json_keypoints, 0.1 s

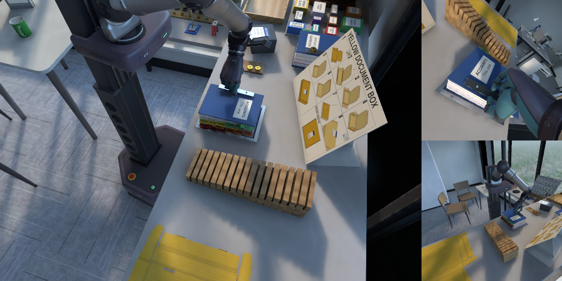R 448 92 89, 5 -1 -100, 17 -99 2, 7, tips 18 31 107, 19 61 109, 7 45 63, -11 43 56, -22 42 51. Base. Camera 708 -597 882, -26 47 -84, 89 45 -2
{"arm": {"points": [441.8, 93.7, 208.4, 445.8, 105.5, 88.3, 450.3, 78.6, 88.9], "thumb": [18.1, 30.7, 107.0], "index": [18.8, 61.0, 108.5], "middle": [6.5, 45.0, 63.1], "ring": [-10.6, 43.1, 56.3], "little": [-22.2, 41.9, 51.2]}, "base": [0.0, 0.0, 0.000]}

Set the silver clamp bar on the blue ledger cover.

{"arm": {"points": [442.3, 93.7, 203.8, 446.0, 107.3, 83.6, 451.1, 77.0, 84.3], "thumb": [18.1, 27.7, 107.0], "index": [17.8, 64.0, 107.5], "middle": [6.5, 45.0, 63.4], "ring": [-10.7, 43.4, 56.0], "little": [-21.7, 41.5, 52.0]}, "base": [0.0, -0.2, 0.000]}
